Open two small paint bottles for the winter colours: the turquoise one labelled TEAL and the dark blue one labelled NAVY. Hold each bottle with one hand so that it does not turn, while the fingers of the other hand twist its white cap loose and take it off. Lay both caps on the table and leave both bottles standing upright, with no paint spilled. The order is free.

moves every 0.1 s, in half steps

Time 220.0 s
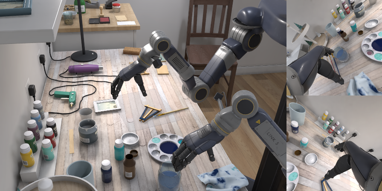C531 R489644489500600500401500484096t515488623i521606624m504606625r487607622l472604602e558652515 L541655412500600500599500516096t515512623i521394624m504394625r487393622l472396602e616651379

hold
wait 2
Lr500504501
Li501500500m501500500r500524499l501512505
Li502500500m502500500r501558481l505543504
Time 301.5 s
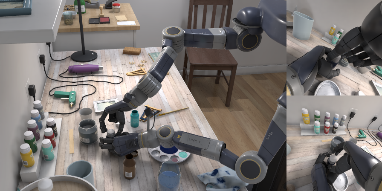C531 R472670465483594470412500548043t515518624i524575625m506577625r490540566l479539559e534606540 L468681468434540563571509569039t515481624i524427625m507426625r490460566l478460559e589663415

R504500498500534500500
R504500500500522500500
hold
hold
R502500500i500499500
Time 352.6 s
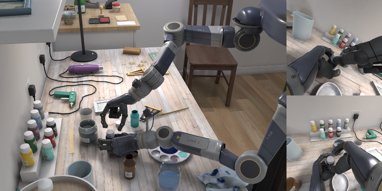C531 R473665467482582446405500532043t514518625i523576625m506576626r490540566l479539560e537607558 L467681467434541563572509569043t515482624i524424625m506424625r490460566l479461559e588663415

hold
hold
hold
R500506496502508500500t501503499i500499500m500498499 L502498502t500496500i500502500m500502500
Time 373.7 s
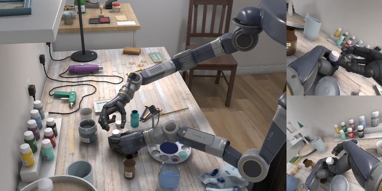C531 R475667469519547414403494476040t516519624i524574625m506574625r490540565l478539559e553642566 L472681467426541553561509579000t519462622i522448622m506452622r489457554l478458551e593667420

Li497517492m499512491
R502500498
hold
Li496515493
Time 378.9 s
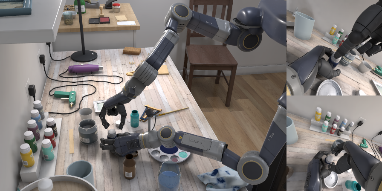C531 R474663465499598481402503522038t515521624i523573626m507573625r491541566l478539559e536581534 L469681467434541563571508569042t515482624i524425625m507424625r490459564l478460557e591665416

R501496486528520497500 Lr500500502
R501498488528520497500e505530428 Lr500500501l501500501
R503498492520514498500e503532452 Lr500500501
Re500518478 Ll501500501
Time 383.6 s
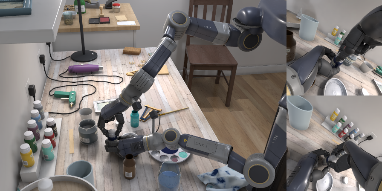C531 R472670464500600500401500488021t523528624i524564625m506564624r490543556l478542551e535588532 L473681464434541563571508570028t517475624i524433625m506433623r490457556l478458551e595667415

Rt497507498i499497499m500497499l500499500 Lt500461483i498518494m499515495
Rt501500500i500501500m500501500 Lt499466487i498515496m500512497
Rt500499500i500502500m500502500 Lt499470489i498513496m500510497
Rt499498500i500503500m500504500 Lt499474492i498512497m500510498
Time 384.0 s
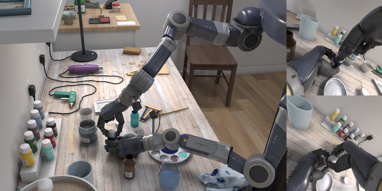C531 R472670464500600500401500488025t525526624i524566625m505565625r490543556l478541551e535588532 L473681464434541563571508570028t515475624i524432625m506431624r490457556l478458551e595667415

Rt498497499i500504500m500505500 Lt500478493i498511497m500509498
Rt494496500i500504500r500498503l500500503 Lt500479494i498510498m500509498
Rt491497500i500503500m501503501r500499503l501499503 Lt500480494
R502500500t490499500i500495500m501497501r500498509l501498508 Lt501473491i498514496m500512496
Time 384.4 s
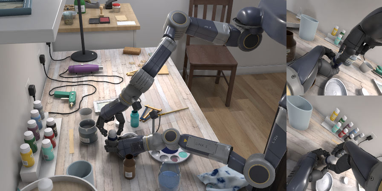C531 R472670464500600500401500488034t520521624i524571625m506570625r490542558l478541553e535588532 L473681463434541563571508570029t514475624i524432626m506431625r490457556l478458551e595667415

Rt495500500i500495500 Lt503465487i498518494m500516494
Ri500495500m500495500r500499506 Lt504462484i498520493m500518493
Rt501508499i500498499m500497499r500500502 Lt504460482i497521492m499519492
Rt503526493i499490496m499490495r500500498l501501498 Li497520493
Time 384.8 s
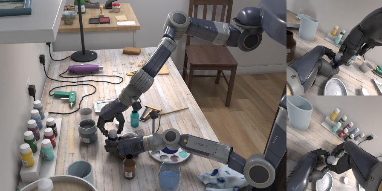C531 R472670464500600500401500488029t515521624i524565625m506565625r490540566l478539560e535588532 L473681463434541563571508569028t514474624i525433625m506431625r490457556l478458551e595667415

Rt505544482i497481493m499482491r500500497 Lt504461483m499519493
R500498500500506500500t507551471i496473488m499478488l501500497 Lt504463484i497519493m500518493
R500496500500534500500t508549473m499480490r500500497l500500498 Lt503466486i497518494m500516494
R502496500500566500500t509549473i496470487m500478489r500500497l500500498 Lt502470489i498516495m500514496
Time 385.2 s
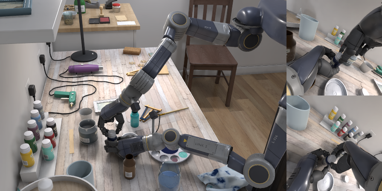C531 R472670464500600500400500499020t511528623i523565625m506562623r490540563l479539556e535588529 L473681463434541563571508569028t515474624i524431625m506431625r490457556l478458551e595666414

R502498500500580500500t510544477i497474490m499479490l500500498e510522417 Lt501473490i498516495m500513496
R502498498500578500500t512539482i497479492m497483492r500500497l501501498 Lt501474491i498515495
R504496500500550500500t516532487i496485494m499487494l501501498 Lt501475492i498514496m500512496
Rt518524492i495489496m497490495r500501497l500501498 Li498515496m500513496
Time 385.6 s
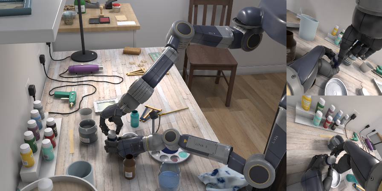C531 R472670464500600500412500547017t504530622i526562625m508561624r490540559l479540554e537593515 L473681463434541563572508569028t515474624i524431625m506430625r490457556l478458551e595666414

Rt519516497i496493498m498495498l500500498 Lt502468488i497519494m500516494
Rt516508499i497495499m499499500r499501497l500500498 Lt503465486i497521493m500518493
Rt509505500i498496499r500500498 Lt503463484i497523492m499520492
R500498498t500502499i501498499r500500501l500500501 Lt503462483i497525491m499522491
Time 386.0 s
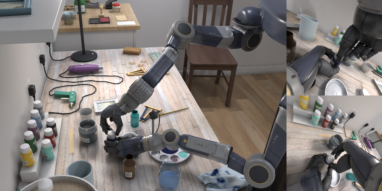C531 R473670465500600500412500548018t512528624i524564625m506559623r490541557l479541552e537593515 L473681463434541563572508569028t516473623i524430626m506430625r490457556l478458551e595666414

Rt495501499i501500500m501502500 Lt502462483
Rt496500499i501502500m501503500 Lt502463483m500521491
Rt499499499i501504500m500505500 Lt502464484i496522492m500520492
Rt501497500i501505500m500505500 Lt501467487i496520494m499517494
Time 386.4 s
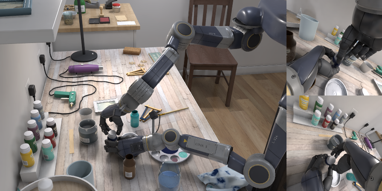C531 R472670464500600500412500548023t505526623i525565625m507561623r490541558l479541553e537593514 L473681463434541563572508569027t516473624i525432625m507430625r490457556l478458551e595666414

Rt506495501i500505500m500507501r500499503l501499502 Lt501470488i497518494m499516494
Rt510496501i499503500m500506501r500498503l500499504 Lt501471490i498517495m499515495
Rt511498501m500505501r500499506 Lt501473491i498516495m500514495
R502498502t509500501i499501500m500503501l500500503 Lt501474491
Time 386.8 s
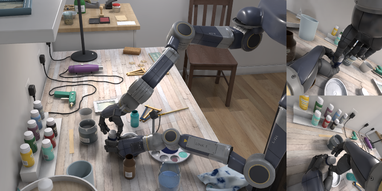C531 R472670464500600500412500548036t513519624i525570625m506570624r491540562l478539556e537593514 L473681464434541563572508569028t515474624i525432625m506430625r490457556l478458551e595666415

R502496502t505501501i499497501m500497501r500501504l500500503 Lt501475492i497514496m500513496
Rt500501500i499489500m500489500
Rt498501500i500488500m500488500 Lt502469489i497517495m499515495
Rt499515497i499496498m500497498r499500500 Lt502466487i498519494m499517494
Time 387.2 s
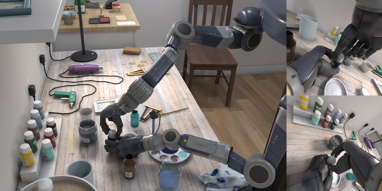C531 R472670464500600500412500548028t517519625i524562626m506562625r491540566l478539559e537593514 L473681464434541563572508569028t515474624i524432625m506430625r490457556l478458551e595666415

Rt502535489i498492495m499493494r499500497l501500498 Lt503465486
Rt505551475i497482490m499485489r500500497
Rt506550473i497476489m499479488r500500497l501500497
Rt507549473i496473488m499475487r500500497
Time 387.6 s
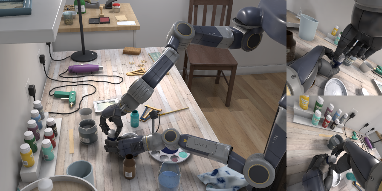C531 R473670464500600500412501548021t516527623i526564624m505564624r490540563l479540557e537593514 L473681464434541563571508569028t515474624i525432625m506431625r490457556l478458551e595666415

Ri494473488l501500498 Lt502467487
Rt507548473i492472487m504479489r500500497l500500498 Lt501468488i497518494m500515495
Rl500500498 Lt501470489i497517495m500514495
Lt501471490i497516495
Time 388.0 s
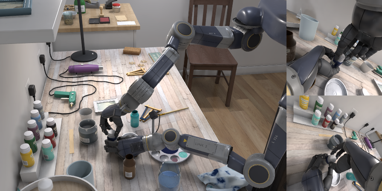C531 R473670464501600500412501548019t517528623i526565625m502560623r490540560l479540554e537593514 L473681463434541563571508570028t516474624i525432625m507431625r490457556l478458551e595666415

R498500502i493470486r500501497l500501498 Lt501472490m499513496
R498506502
R500508502
R500512502t505549472r500501499l500501499 Lt501470489i497518494m500514495
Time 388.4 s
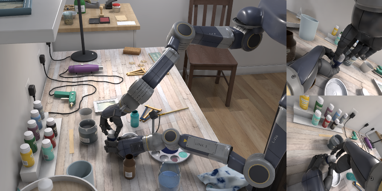C531 R473670464500600500412500548019t517527624i526564625m502560623r490541557l478541552e537593514 L473681463434541563571508570028t516474624i524431625m506431625r490457556l478458551e595666415

Lt502469488m500515495
R500512504 Lt502468488i497519494
Rr499501499l500501499 Lm499516495
hold
Lt501469488m500515495
R500514504 Lt501470489i498518494
R500518504
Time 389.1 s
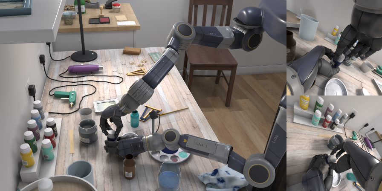C531 R473671464500600500412500548020t517527624i526564625m502560623r489542556l478542551e537594514 L473681463434541563571508570028t516474624i524431625m506430625r490457556l478458551e595666415

R500522504i494470485r500501500
R500524504t506550470i494475489m503481489 Lt501471489m500514495
R500524504
Lt501472490
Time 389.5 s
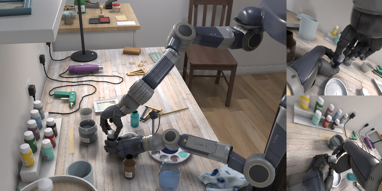C531 R472671464499600500412500548020t517527624i518566625m501560622r490543556l478542551e537594514 L473681463434541563571508570028t515474624i524431626m507430625r490457556l478458551e595666415

Ri500472488m504481490 Lt502469489i497519494m499516495
Lt502468487i497520493m499517494
hold
Rt506549471i491476489 Lt502469488
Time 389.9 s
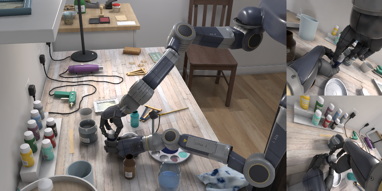C531 R473671464500600499412500548016t517529623i532561624m501559622r490543556l478542551e537594514 L473681463434541563571508570028t516473624i524431626m506430625r490457556l478458551e595666415

Ri488480491 Lt502468487
R499526506
R497530506 Lt502469488m500516494
R499530508502502500500i493474489 Lt501470489
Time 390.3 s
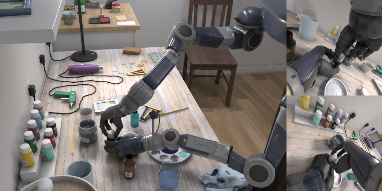C531 R473671463499600500412500548018t515529623i525565625m500560623r490543556l478542551e537595514 L473681463434541563571508569028t515473624i524431626m506430625r490457556l478458551e595666415

hold
Lt501471490i498519494m500515495
R497526508i488481492 Lt501472490
hold
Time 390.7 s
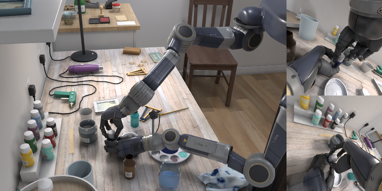C531 R473672463499600500412499548016t516530623i531561624m500560622r490543556l478542551e537595513 L473681463434541563571508570028t516474624i525431626m506430625r490457556l478458551e595666415

Lt501473490i497518494
Ri490478490 Lt501474491m499514496
R499516510
R499506510 Lt501473490m500515495
R497496508
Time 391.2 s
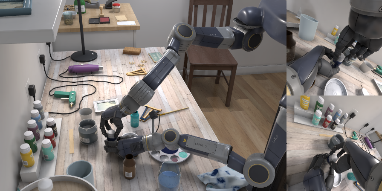C531 R473671463499600500412500548016t516530622i530562625m500561623r490543556l478542551e537594514 L473681464434541563572508569028t516474624i524431626m506430625r490457556l478458551e595666415

R499490508t505538482i491481492m505484492e502488498
R499490508t501513496i496494498m502494497e502488498 Lt501470489i497520494m499516495
Rt500498500i500499500m499499499e500498498 Lt502468487i497520493m499516494
R498492504t500497500i500500499m499500499 Lt502467487i497521493
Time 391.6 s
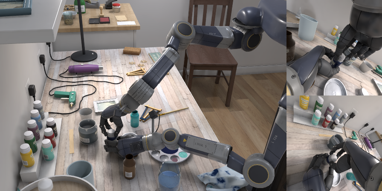C531 R473670464500600500412500548018t516530623i530564625m501563624r490543556l478542551e537592514 L473681464434541563572508569028t516474624i524431626m506430625r490457556l478458551e595666415

Rt500497499i501502499m499502499
Rt500498499i501504499m499504499 Lt502466487m500516495
Rt500493500i498511500m501512501r500498503l501498503
Rt500493501i496510501m504510502r500498506l501497504 Lt501468488i498519494m500515496
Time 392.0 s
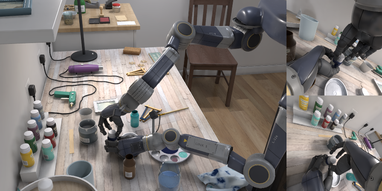C531 R472670464500600500412500548029t515522623i531567624m499565623r490543556l478542551e537592514 L473681464434541563572508569028t516474624i523432625m506431625r490457556l478458551e595666415

Rt500494501i496506501r500499504l500499504 Lt501470489i498518494m500514496
Rt500498501i495502501m504503501r500500502l501498503 Lt501472490i498517495
R502498500t500499501i497502501m503504501r500500502l501498503 Lt501474491i498515495m499513496
R502482500i497502500l501499503 Lt501476492m499512496
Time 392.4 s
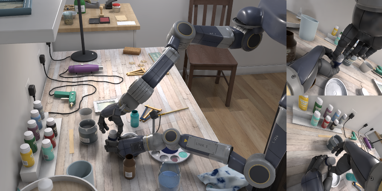C531 R472670464499600500413499548045t515516624i525576626m504575625r490541561l479539556e537592514 L473681463434541563571508569028t515474624i524432625m506431625r490457556l478458551e596666415

R504466502498498500500t500498500i499504500m502505500r500500502 Li498514496m499511497
R503470506486492503500t500494500i499508500m501508500r500500502
R501484508472486503500r500500502l500500501 Lt502469489i497517494m500514495
R501492510467482505500m500504500r500500502l500500501 Lt502467487i497518493m500515494
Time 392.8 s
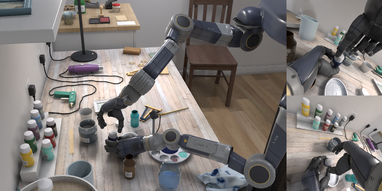C531 R472664464498600493411502545055t515512624i524582626m506582625r490541564l479539558e536587523 L473681463434541563571508569028t515475624i524432625m506431625r490457556l478458551e595666415

R501494510465482505500l500500501 Lt503466487i497519494m500516495
R503494508465482505500r500499501e498490578 Lt503465486i497519494m499516495
R503494508465482505500 Lt504462484i497520493m499517494
R501494510467482505500 Lt503463485
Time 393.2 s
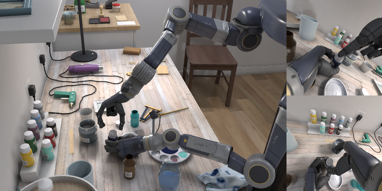C531 R472663465498594465405509529060t515510624i523584626m506584625r490540566l478539559e535585540 L473681463434541563571508569028t515474624i523432625m506431625r490457556l478458551e595667414

R501496512467482505500 Lt503465486i498520493
R501498512465482507500 Lt503467487i498519494m500516495
R501500512465482507500e508532563 Lt503469488i498517494m500514495
R503500510465482505500e510534557 Lt502471490i497516495m500513496
